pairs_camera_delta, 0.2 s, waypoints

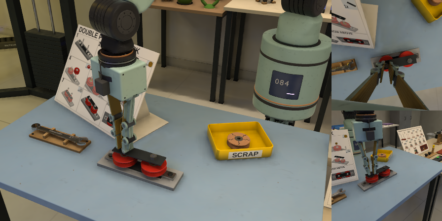R -114 85 923, 0 86 52, 70 37 -61, 15. Camera 635, 0 -86 -52

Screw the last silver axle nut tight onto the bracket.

position x=+0 y=+0 z=+0 rotation rx=+0.0 ry=+17.1 rz=+10.3 grip=-15
